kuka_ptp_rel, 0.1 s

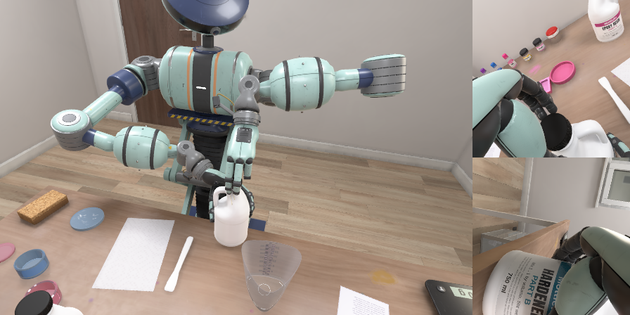R joints 78 14 -103 118 8 -40 3, 418 189 824, 77 40 -50, -46 89 0, 84, tips 15 -4 125, 21 95 126, 4 96 125, -12 96 121. L joints 127 56 -113 142 -110 80 -85, 426 195 950, 1 -2 -100, -99 -14 -1, 57, tips 15 -11 124, 24 -83 126, 6 -83 125, -10 -41 64. Torso joints 284. Camera 943 304 1348, -83 -17 -53, -23 97 5

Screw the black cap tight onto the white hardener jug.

R: PTP_REL {A1 0.08, A2 -0.02, A3 0.02, A4 0.04, A5 0.08, A6 -0.05, A7 0.01}
R: GRIP(69.5)
L: PTP_REL {A1 -0.44, A2 -4.21, A3 0.32, A4 -2.20, A5 4.04, A6 5.31, A7 11.08}
L: SET_ring({ring_x 0.0, ring_y 0.0, ring_z 0.9})
